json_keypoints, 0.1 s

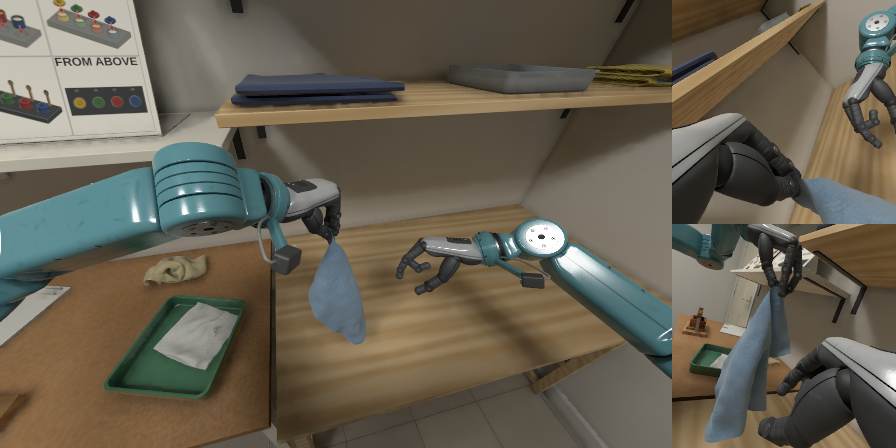R 404 -228 240, -8 57 -82, 65 65 38, 18, tips 15 24 125, 16 70 125, 6 43 75. L 449 -70 365, 23 -26 -94, -61 71 -35, 0, tips 13 -41 125, 21 -51 126, 4 -49 124. Base. Head -12 38. Camera 153 -18 616, 77 -16 -62, -21 -98 0
{"right": {"points": [414.3, -296.3, 338.8, 392.1, -240.7, 233.1, 416.9, -215.9, 247.7], "thumb": [15.4, 23.5, 124.9], "index": [15.6, 69.7, 125.5], "middle": [6.3, 43.3, 74.6]}, "left": {"points": [421.7, -39.2, 477.9, 443.2, -62.9, 361.9, 455.5, -77.1, 368.8], "thumb": [13.4, -40.6, 124.9], "index": [21.2, -51.1, 125.9], "middle": [3.7, -49.0, 124.4]}, "base": [0.0, 0.0, 0.000], "head": [-0.209, 0.664]}

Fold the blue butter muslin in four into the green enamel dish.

{"right": {"points": [414.2, -296.2, 339.9, 392.2, -240.5, 234.2, 416.8, -216.1, 248.6], "thumb": [15.6, 22.8, 124.3], "index": [15.5, 70.0, 125.5], "middle": [6.3, 43.3, 74.7]}, "left": {"points": [421.6, -39.1, 489.9, 443.2, -62.9, 373.9, 455.5, -77.1, 380.8], "thumb": [18.6, -73.2, 108.8], "index": [18.9, -28.9, 114.9], "middle": [5.0, -40.0, 119.2]}, "base": [0.0, 0.2, 0.000], "head": [-0.212, 0.664]}
